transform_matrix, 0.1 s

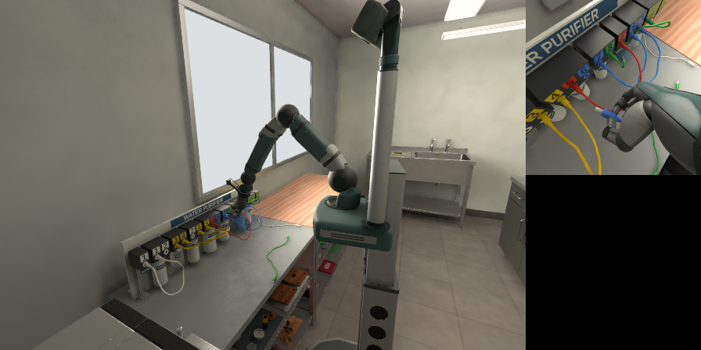R 596 -28 243, 33 57 -75, 10 -82 -57, 0, tips 18 36 106, 19 58 107, 6 44 63. Base. Camera -6 1002 768, 37 -90 -25, -93 -37 -4
matrix: 0.939 0.103 0.329 0.596 -0.109 -0.816 0.568 -0.028 0.327 -0.569 -0.755 0.243; gripper: 0.000; thumb: 0.018 0.036 0.106; index: 0.019 0.058 0.107; middle: 0.006 0.044 0.063
base: 0.000 0.000 0.000

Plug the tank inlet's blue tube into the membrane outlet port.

matrix: 0.931 -0.056 0.361 0.633 -0.262 -0.792 0.552 -0.055 0.254 -0.608 -0.752 0.214; thumb: 0.020 0.056 0.093; index: 0.022 0.039 0.095
